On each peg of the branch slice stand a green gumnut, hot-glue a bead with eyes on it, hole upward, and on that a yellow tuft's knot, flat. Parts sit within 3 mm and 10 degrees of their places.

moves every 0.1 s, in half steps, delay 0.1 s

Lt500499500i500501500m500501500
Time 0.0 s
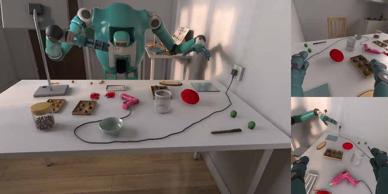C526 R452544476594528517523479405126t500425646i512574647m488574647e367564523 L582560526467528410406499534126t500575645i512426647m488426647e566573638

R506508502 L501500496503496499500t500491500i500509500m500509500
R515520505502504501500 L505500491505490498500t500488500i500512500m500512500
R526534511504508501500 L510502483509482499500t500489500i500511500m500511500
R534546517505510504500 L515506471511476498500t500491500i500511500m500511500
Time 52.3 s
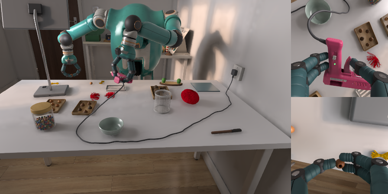C526 R382603531500600500408500461007t500485630i512508630m488512631e354549600 L475569443477596487414486549041t500529645i512471646m488471647e541534500

Le523458489
Le523450489
Le520450490
Le515448493
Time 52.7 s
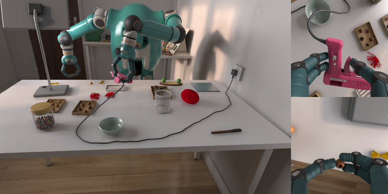C526 R382603531500600500408500461007t500485630i512508630m488512631e354549600 L475569443477596487414486549041t500529645i512471646m488471647e545527499

Le510448495
Le508446496
Le503448497
Le498448499
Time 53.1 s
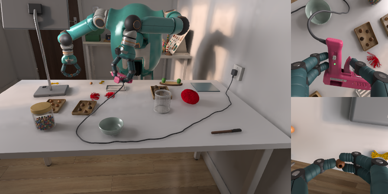C526 R382603531500600500408500461007t500485630i512508630m488512631e354549600 L475569443477596487414486549041t500529645i512471646m488471647e547515497

Le496446501
Le490450503
Le488452504
Le485450505
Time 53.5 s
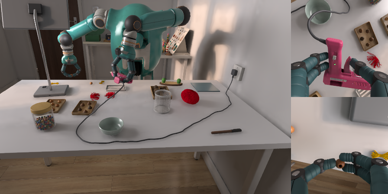C526 R382603531500600500408500461007t500485630i512508630m488512631e354549600 L475570443477596487414486549041t500529645i512471646m488471647e546504497

Le481456506
Le478456509
Rm500493496 Le475458510
Le473462510
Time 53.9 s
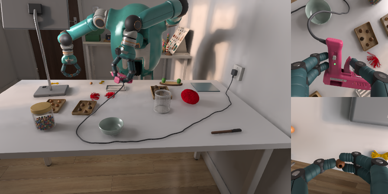C526 R382603531500600500408500461007t500485630i512508630m488512631e354549600 L475569443476596487414486549041t500529645i512471646m488471647e541492500

Le473464511
L500498500e475472510
Le485482507
hold
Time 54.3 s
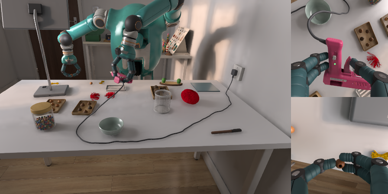C526 R382603531500600500408500461007t500485630i512508630m488511630e354549600 L475569443476596487414486549041t500529645i512471646m488471647e537486501

hold
hold
hold
R494484487496496499500
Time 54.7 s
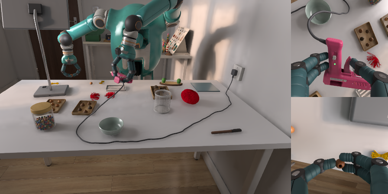C526 R382603531500600500408500461007t500485630i512508630m488511630e354549600 L475569443476596487414486549041t500529645i512471646m488471647e536486501

R487466472491490497500
R483444460486484493500
R481428453481480489500
R487418453479478488500
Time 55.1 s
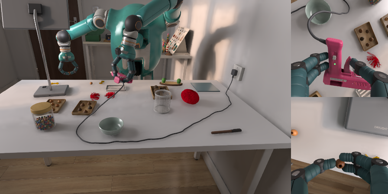C526 R379596526503600494411500455007t500485630i512508630m488511630e353547599 L475569443476596487414486549041t500529645i512471646m488471647e536486501

R495414460479476488500
R503414469479476486500
R509416476478476484500
R515420482479476482500
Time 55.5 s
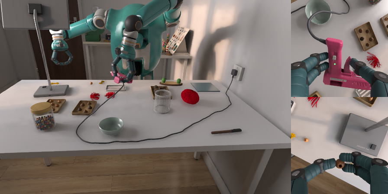C526 R378578517515597480420500440007t500485630i512508630m488511630e351544597 L475569443476596487414486549041t500529645i512471646m488471647e536486501

R519424488481474483500
R524426494483474481500
R527430497483476481500
R529436502484476479500
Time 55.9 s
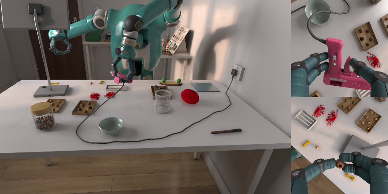C526 R384558513535589470435500424007t500485630i512508630m488511630e351545594 L475569443476596487414486549041t500529645i512471646m488471647e536486501

R531442509487476478500e500500494
R533448514487476478500t500504498i500499501m500493496e499492504
R536454517487476478500e501500504
R540466525487476476500
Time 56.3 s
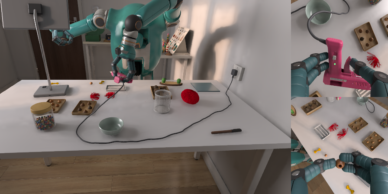C526 R390547515552580468447500415007t500485630i512508630m488511630e351544593 L475569443476596487414486549041t500529645i512471646m488471647e536485502

R542476532489476477500 Li500507498
R544494543490474475500
R544508550492476476500
R537516545494482481500i500498499
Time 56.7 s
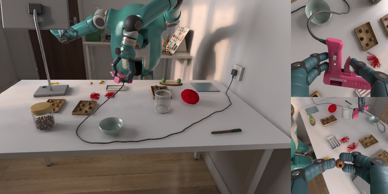C526 R400541522570566473464500407007t500485630i512508631m488511630e354551595 L475569443476596487414486549041t500529645i512471646m488471647e536486502

R528518535497486486500
R514512520498492493500
R504504506
hold
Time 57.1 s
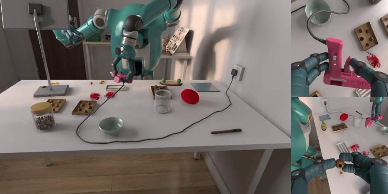C526 R406544530579557478474500403007t500485630i512508631m488511630e359559599 L475569443476596487414486549041t500529645i512471646m488471647e536486502

R500500500
B500500501
B497499511
B491496528
B486493545
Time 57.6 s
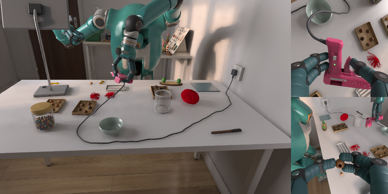C526 R407544529579557479475500403007t500485630i512508631m488511630e359559598 L477570443477596487413486548041t500529645i512471646m488471647e537486503

B484492555
B484493555
B486494545
B491496528
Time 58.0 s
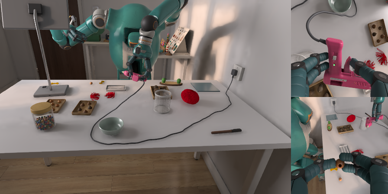C526 R415544524582557493492500400007t500485630i512508631m488511630e356559583 L498569451479596483407486533041t500529645i512471646m488471647e549486521

hold
hold
Ri500498498
hold
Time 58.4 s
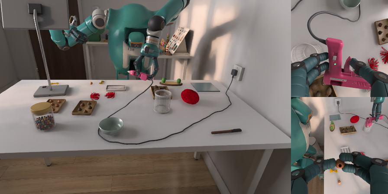C526 R416544523582557496495500400007t500485630i512508631m488511630e356559581 L502569453480596482406486530041t500529645i512471646m488471647e549486523

hold
hold
hold
R506510489500504494500
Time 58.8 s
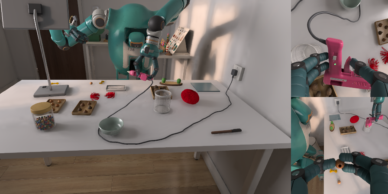C526 R416544523582557495495500400007t500485630i512507630m488511630e356559581 L502569453480596482406486530041t500529645i512471646m488471647e549486523

R514524478499508485500
R526538463497512478500
R539548450496516475500
R551552442495518477500
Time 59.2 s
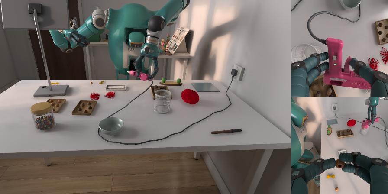C526 R419549518587549491489500401007t500485630i512507630m488511630e360565583 L502569453480596482406486530041t500529645i512471646m488471647e549486523

R559552436497516480500
R565550436497516486500e555552482
R569546438497516490500e555546477
R573542439498514493500e552540474
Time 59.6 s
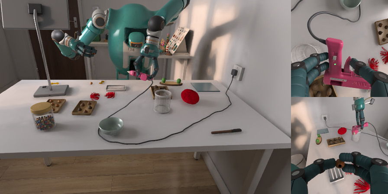C526 R432560505591535479477500403007t500485630i512507630m488511630e372577581 L502569453480596482406486530041t500529645i512471646m488471647e549486523

R575540440498514495500
R577536440498514499500
R580532442501514503500
R582526444504514508500
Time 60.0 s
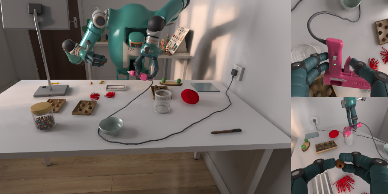C526 R448569491590531469468500405007t500485630i512507630m488511630e383585574 L502569453480596482406486530041t500529645i512471646m488471647e549486523

R584520449506514513500e543514439
R581506459508512520500e541506427
R572494471508510524500
R552486485509508522500
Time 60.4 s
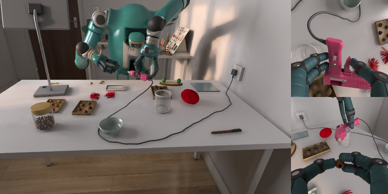C526 R468573479582543463459500409007t500485630i512507630m488511630e394587556 L502569453480596482406486530041t500529645i512471646m488471647e549486523

R531486496508504518500
R515490501505502510500
hold
R500500500
